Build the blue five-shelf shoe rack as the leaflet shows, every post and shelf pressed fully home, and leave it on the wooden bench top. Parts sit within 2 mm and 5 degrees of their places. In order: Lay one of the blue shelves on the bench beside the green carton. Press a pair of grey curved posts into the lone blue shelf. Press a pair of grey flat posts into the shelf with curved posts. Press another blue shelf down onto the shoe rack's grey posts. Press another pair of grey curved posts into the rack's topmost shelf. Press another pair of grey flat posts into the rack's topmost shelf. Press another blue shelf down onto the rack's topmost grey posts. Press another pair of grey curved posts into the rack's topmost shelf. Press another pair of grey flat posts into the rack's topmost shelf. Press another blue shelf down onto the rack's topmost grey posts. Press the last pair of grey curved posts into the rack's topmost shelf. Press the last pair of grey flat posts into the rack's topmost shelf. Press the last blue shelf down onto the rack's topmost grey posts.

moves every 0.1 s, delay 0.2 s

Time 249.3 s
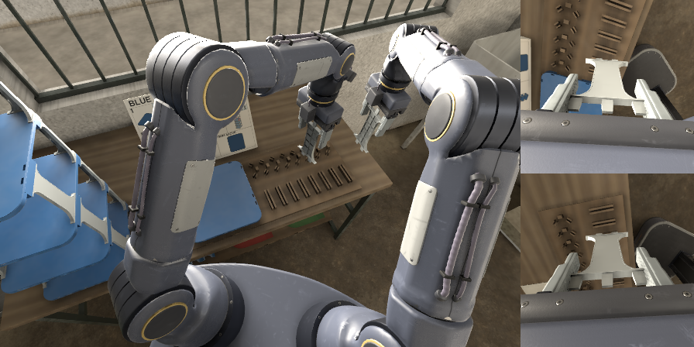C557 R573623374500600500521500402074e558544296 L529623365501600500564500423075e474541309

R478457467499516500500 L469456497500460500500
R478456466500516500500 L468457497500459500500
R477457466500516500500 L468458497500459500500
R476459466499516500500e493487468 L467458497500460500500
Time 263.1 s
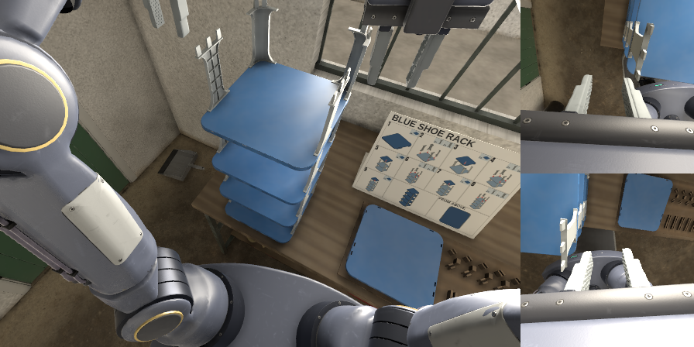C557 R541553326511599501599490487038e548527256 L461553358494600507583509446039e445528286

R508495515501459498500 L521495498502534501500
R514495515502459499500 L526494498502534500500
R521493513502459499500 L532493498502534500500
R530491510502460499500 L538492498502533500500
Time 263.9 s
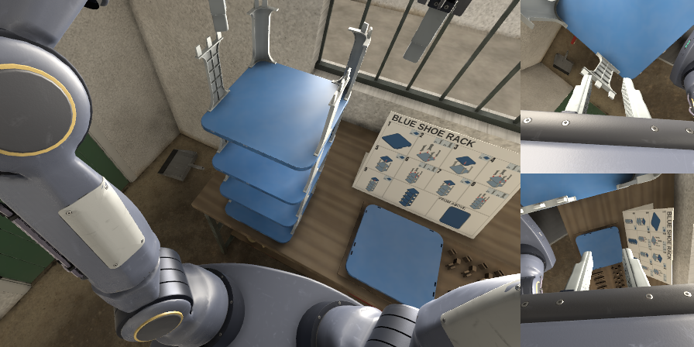C557 R558548338504599516549484586038e560528260 L487547357505599515499515401039e453529289

R527492495501487500500 L528493492501510499500
R511496497 L512497495
R502499499500499499500
R498499499 L498499499500500500500
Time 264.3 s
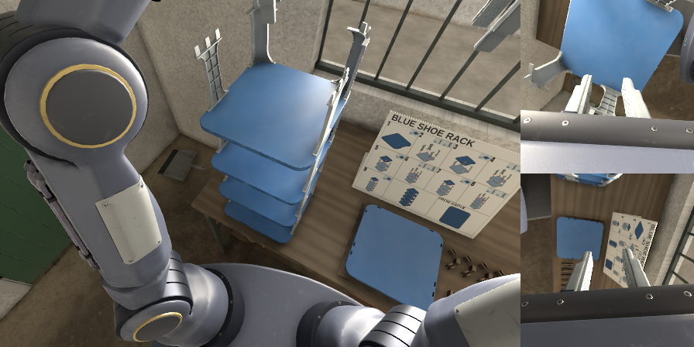C557 R573544336499598518523483596038e564529261 L503543353509598515477517404039e460530292

hold
hold
hold
R499500499
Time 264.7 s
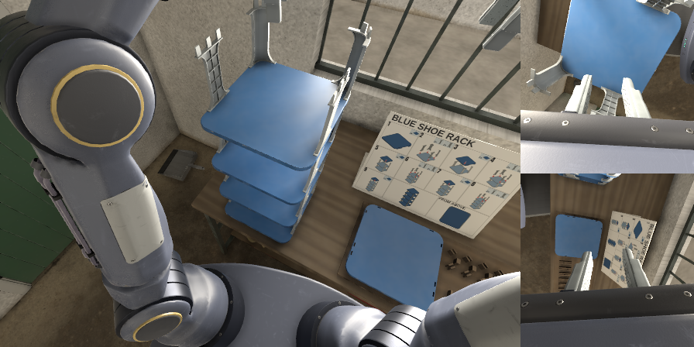C557 R573544336499598518523483596038e564529261 L503543353509598515477517404039e460530292

R498500499
hold
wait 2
B500498497
B501491486
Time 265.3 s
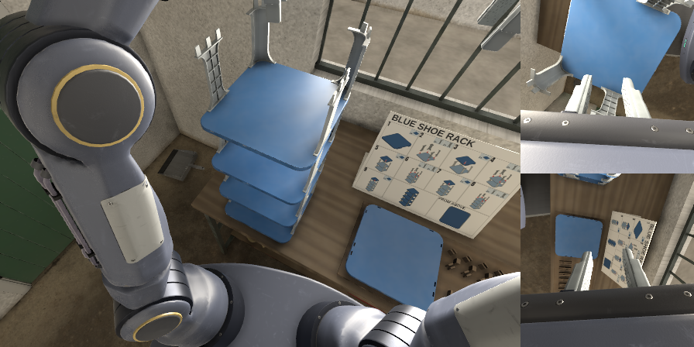C557 R573544336499598518523483596038e564529261 L503543353509598515477517404039e460530292

L500500498 B502479469
B503467452
B503460441
B503458437
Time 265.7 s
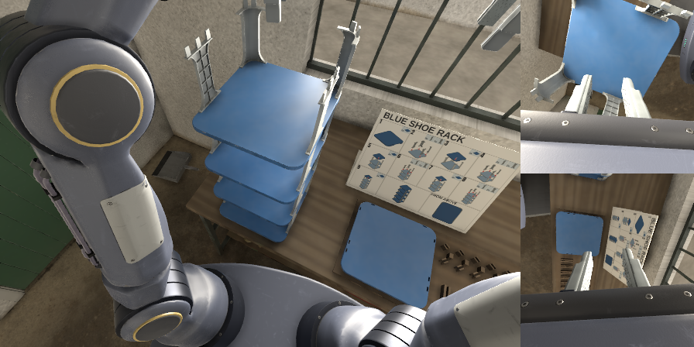C557 R573543336500598518523483596038e569529259 L503543353510598515477517404039e465530292

B503461440
B502468451
B502479468
B501489484
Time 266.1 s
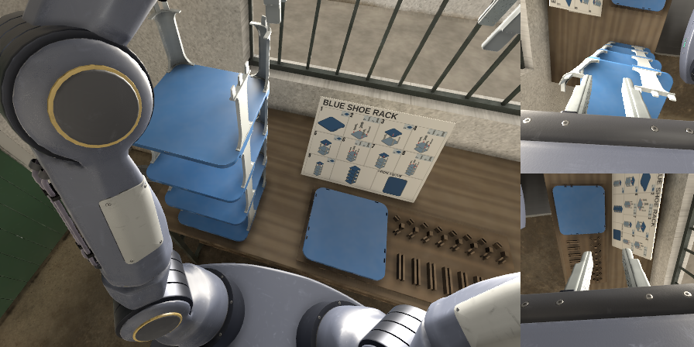C557 R573544336499598518523483596038e563529260 L503543353509598515477517404039e458530292

hold
hold
hold
hold
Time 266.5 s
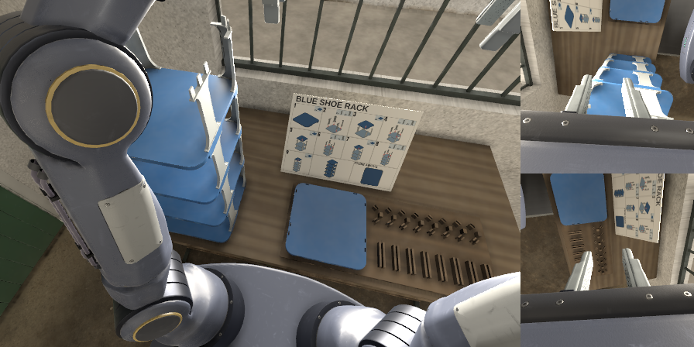C557 R573544336499598518523483596038e564529261 L503543353509598515477517404039e460530292

hold
hold
hold
R506511500 L505511500
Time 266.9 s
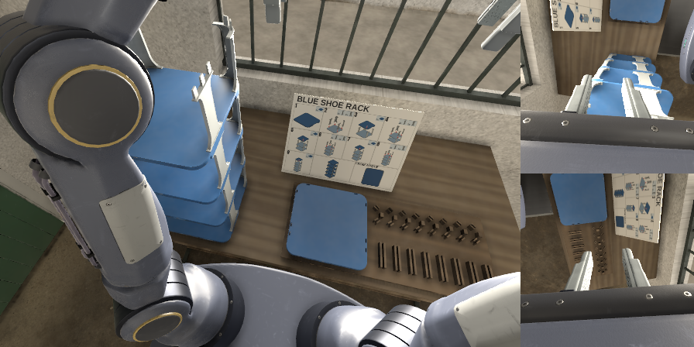C557 R573544336499598518523483596038e564529261 L503543353509598515477517404039e460530292

R514524502 L513524502
R522538503 L522538502
R527549503 L526548503
R528556502 L527555502
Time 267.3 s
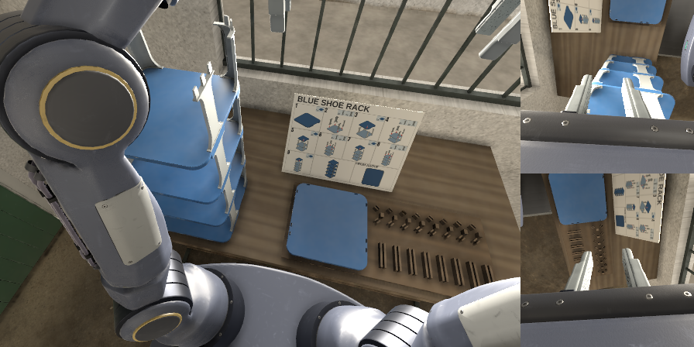C557 R577551337499598518523483596038e567529257 L507550354509598515477517404039e459529291

R526556501 L526556502
R524558500 L524559501
R522559500 L522561500
R518560500 L519560499
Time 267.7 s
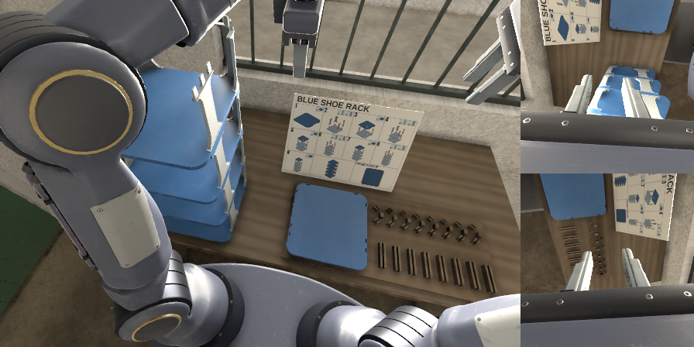C557 R589575338499598518523483596038e572529252 L518574355509598515477517404039e460530291

R516561499 L516561499e516504505
R513561498 L513561498
R511562497500500500500e498502518 L510562497
R507562496e498503522 L507563496
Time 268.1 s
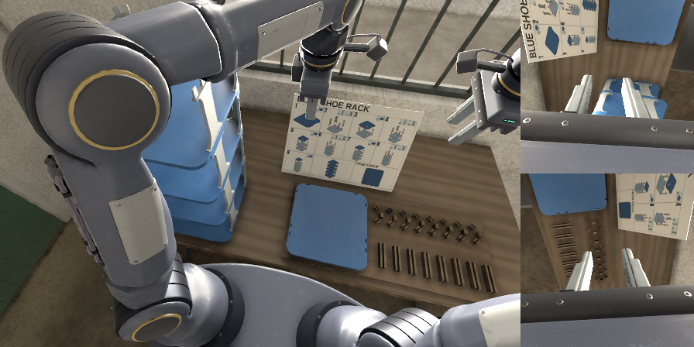C557 R597601339499598518523483596038e573530255 L526600355509598515477517404039e466531293

R504561495e500505525 L505562495
R502563494e502508528 L502563494
R499562494e503510531 L499562494
R496562493e505513533 L496563493
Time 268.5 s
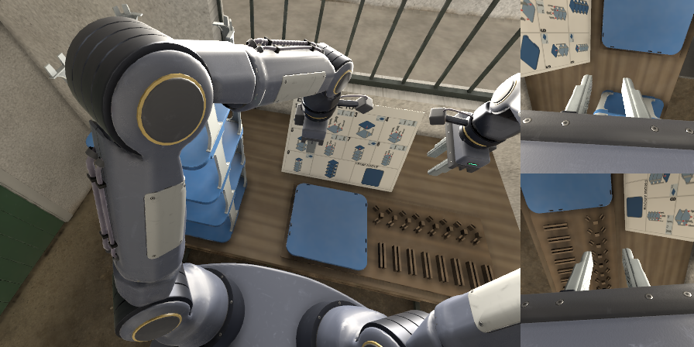C557 R600628337499598517523483596038e573532266 L530628354509598515477517404039e475535298

R494563492e508517535 L493563492
R491563491e511521536 L490563491
R489562491e514525536 L489562491
R486560490e516528535 L487560490
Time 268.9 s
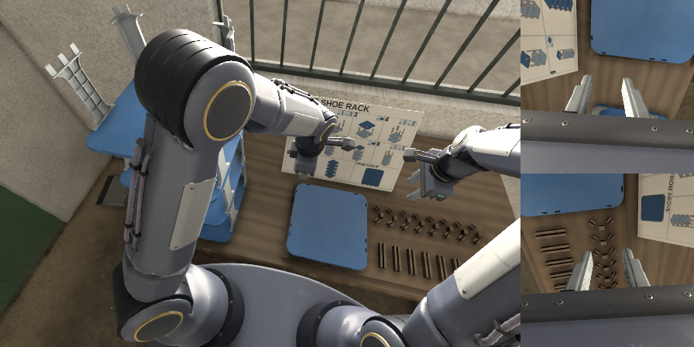C557 R598659334499598517523483596038e576539281 L528658351509598515477517404039e484542305

R486555490e517530532 L486555490
R487542492 L487543492
R489530493 L489531494
R494514497 L494514497
